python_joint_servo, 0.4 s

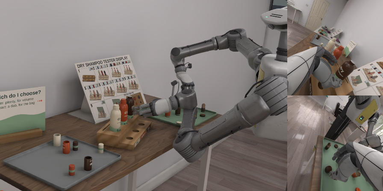R joints 74 88 -91 88 135 -90 -126, 471 -535 899, 0 1 -100, -66 75 1, 38, tips 14 24 134, 25 78 135, 7 78 135, -11 44 71. L joints 48 -5 -67 84 -33 -116 164, 630 -105 942, 91 -17 -38, -18 -98 -1, 57, tips 13 -15 134, 25 -87 136, 7 -87 135, -11 -43 71. Torso joints 679. Base. Camera 214 1503 1497, 23 -93 -28, -96 -26 7
right.servo_j([1.297, 1.542, -1.584, 1.536, 2.354, -1.567, -2.192])
right.gripper.move(0.038)
right.move_thumb(0.014, 0.024, 0.134)
right.move_index(0.025, 0.078, 0.135)
right.move_middle(0.007, 0.078, 0.135)
right.move_ring(-0.011, 0.044, 0.071)
left.servo_j([0.835, -0.081, -1.169, 1.463, -0.575, -2.016, 2.855])
left.gripper.move(0.057)
left.move_thumb(0.013, -0.015, 0.134)
left.move_index(0.025, -0.087, 0.136)
left.move_middle(0.007, -0.087, 0.135)
left.move_ring(-0.011, -0.043, 0.071)
torso.move(0.679)
base.move(0.000, 0.000, 0.000)

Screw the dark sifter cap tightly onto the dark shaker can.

right.servo_j([1.294, 1.540, -1.585, 1.544, 2.339, -1.564, -2.194])
right.gripper.move(0.037)
right.move_thumb(0.015, 0.024, 0.134)
right.move_middle(0.007, 0.077, 0.135)
left.servo_j([0.834, -0.080, -1.169, 1.464, -0.575, -2.016, 2.855])
left.move_index(0.026, -0.088, 0.135)
left.move_middle(0.006, -0.088, 0.136)
